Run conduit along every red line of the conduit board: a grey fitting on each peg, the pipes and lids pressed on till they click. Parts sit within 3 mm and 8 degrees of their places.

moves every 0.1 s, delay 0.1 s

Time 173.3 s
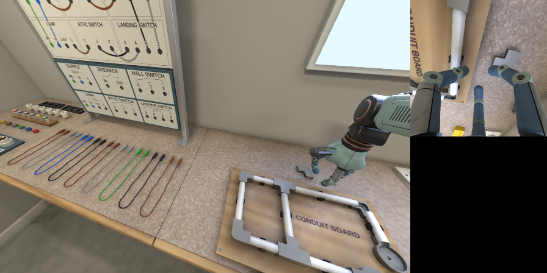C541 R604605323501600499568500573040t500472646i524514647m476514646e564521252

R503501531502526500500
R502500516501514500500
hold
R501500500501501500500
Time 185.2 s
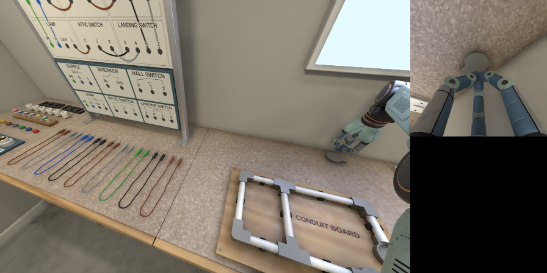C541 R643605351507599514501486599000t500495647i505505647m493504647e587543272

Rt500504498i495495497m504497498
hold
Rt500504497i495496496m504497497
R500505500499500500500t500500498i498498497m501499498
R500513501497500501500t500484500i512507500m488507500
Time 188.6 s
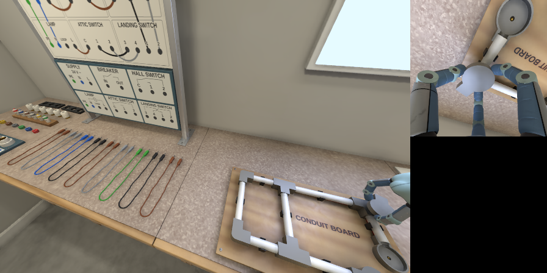C541 R624605284502600503403501524050t500467646i528516646m472516646e555513234

R479502449497477501500
R484507461497482502500
R491507477497489501500
R497504491498495501500
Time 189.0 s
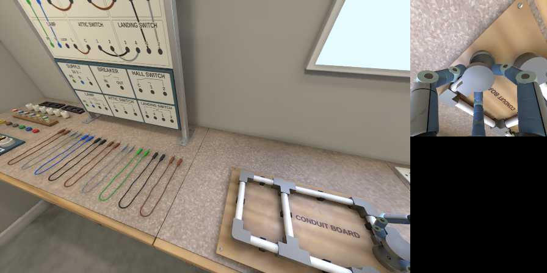C541 R617606267501600501400501497050t500467646i528516646m472516646e545512228

R499501498
hold
hold
R501505499499503500500
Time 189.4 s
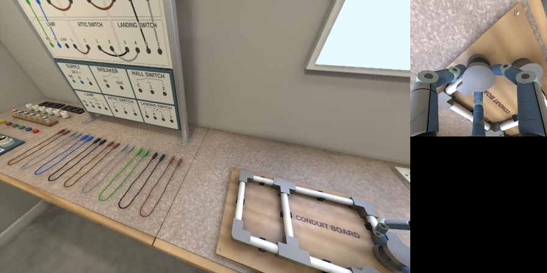C541 R617607266500600500400500496050t500467646i528516646m472516646e545512228

R501510497499506500500
R501510498500505500500
R500507499
R500505500
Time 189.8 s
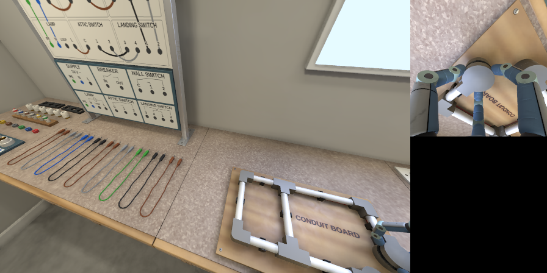C541 R617611266500600499400500502050t500467646i528516646m472516646e547512229

R500504500
hold
R500501500m510493497
hold
hold
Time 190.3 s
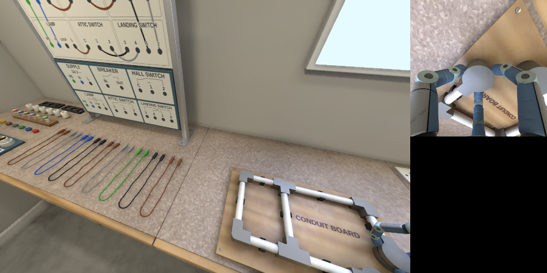C541 R617612266500600500400500502050t500467646i528516646m472516646e547512229

R500499500t500506499i491496498m507494498
Rt500502499i497499499m503498499
R500497500t500499500i501500500m499501500
R500495500t500497500i503501500m498502500
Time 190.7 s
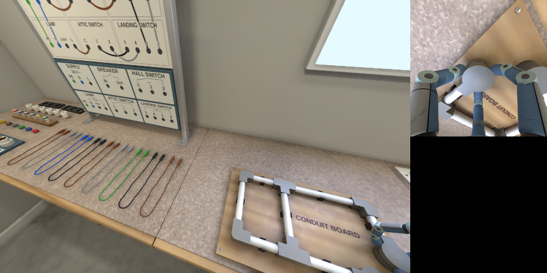C541 R617611266500600499400500502052t500466646i529517646m471516646e547512229

R500488500t500495500i504502500m496502500
R500482500t500496500m497502500
R500487500t500498500i503502500
Rt500499500m498501500
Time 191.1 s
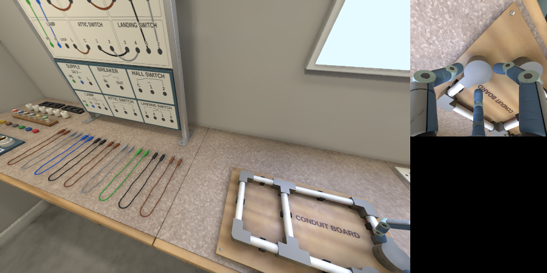C541 R617605266500600500400500502060t500462646i532519646m467519646e545512228

Ri502501500
Rt500499500m499501500
Rt500505500i495497500m505498500
R501500500500500499500t500511500i490494500m510495500
R502500500500500498500
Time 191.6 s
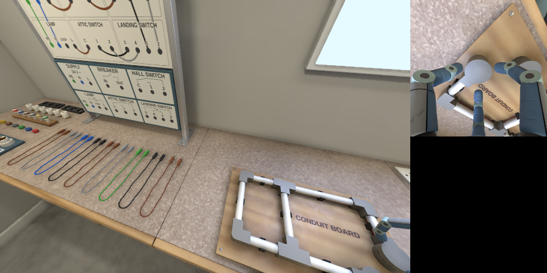C541 R617606266500600500400500502058t500463646i532518646m468518646e545512228

R503500500t500502500i496498499m504497499
R503500500500500498500t500503500i497499500m503498500
R503501501i496498499m503498499
R502501501500500498500i499499501m501499501
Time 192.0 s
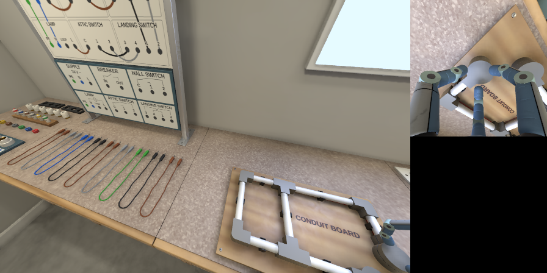C541 R619606266503600500400503502042t500471646i525514646m475514646e545512228

R503501500500500498500i497498499m503498499
R503501500500500498500t500499501i501500501m499501501
R503501500500500498500t500500501
R502501500m499501501
